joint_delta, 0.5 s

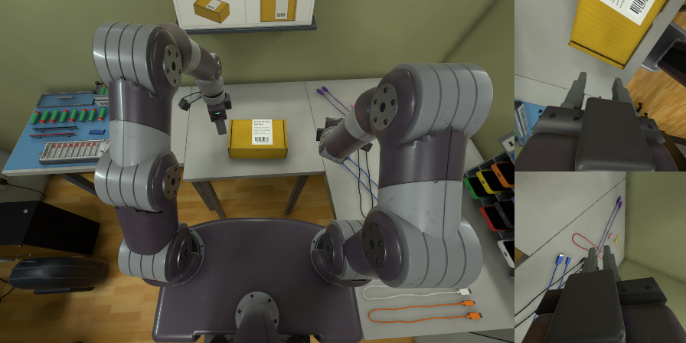R joints 0 -6 51 118 26 -37 -112, 457 -245 959, 74 -26 -62, 65 1 76, 14. L joints -8 33 6 96 1 44 -68, 486 126 945, 1 -1 -100, -97 -24 0, 50. Torso joints 680. Base. Head 0 63. Camera 6 0 1536, 45 0 -89, 0 -100 0

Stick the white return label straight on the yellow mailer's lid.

R500500500500501500499500 L581473500515493512485500 E501499
